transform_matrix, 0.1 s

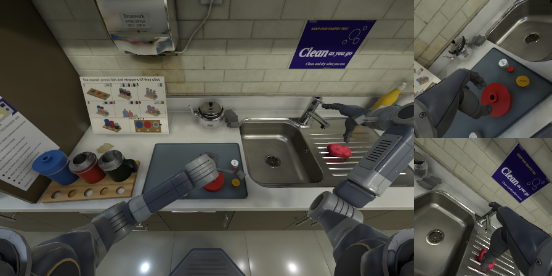R 540 -484 223, 21 0 -98, 98 1 21, 96, tips -12 -11 117, 26 138 102, 4 140 113, -16 134 108, -36 121 88. L 421 -23 85, 0 0 -100, -99 17 0, 46, tips 15 -16 124, 24 -77 126, 7 -78 125, -10 -41 66, -21 -40 59. Base. Head 0 49. Camera 112 -2 650, 66 0 -75, 0 -100 0
right matrix: -0.013 0.978 0.208 0.540 1.000 0.013 0.003 -0.484 0.000 0.208 -0.978 0.223; gripper: 0.096; thumb: -0.012 -0.011 0.117; index: 0.026 0.138 0.102; middle: 0.004 0.140 0.113; ring: -0.016 0.134 0.108; little: -0.036 0.121 0.088
left matrix: -0.169 -0.986 -0.004 0.421 -0.986 0.169 -0.002 -0.023 0.003 0.004 -1.000 0.085; gripper: 0.046; thumb: 0.015 -0.016 0.124; index: 0.024 -0.077 0.126; middle: 0.007 -0.078 0.125; ring: -0.010 -0.041 0.066; little: -0.021 -0.040 0.059
base: 0.000 0.000 0.000
head: 0.000 0.851

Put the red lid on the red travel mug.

right matrix: -0.013 0.978 0.208 0.540 1.000 0.013 0.003 -0.485 0.000 0.208 -0.978 0.223; index: 0.025 0.139 0.102; middle: 0.004 0.139 0.114; ring: -0.015 0.133 0.108
left matrix: -0.169 -0.986 -0.005 0.421 -0.986 0.169 -0.002 -0.024 0.003 0.004 -1.000 0.064; thumb: 0.014 -0.015 0.124; middle: 0.007 -0.077 0.125
